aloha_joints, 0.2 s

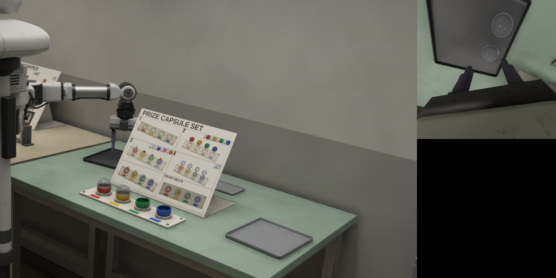R joints -46 90 87 85 90 93 103, 815 35 938, -2 0 -100, 62 -78 -1, 63. Torso joints 665. Base. Camera -867 -1486 1610, 80 53 -26, 57 -81 10
[-0.798, 1.568, 1.526, 1.477, 1.570, 1.629, 1.791, 0.57, 0.665, 0.000, 0.000, 0.000]

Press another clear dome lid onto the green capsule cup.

[-0.774, 1.547, 1.546, 1.443, 1.593, 1.601, 1.793, 0.57, 0.665, 0.000, 0.000, 0.000]
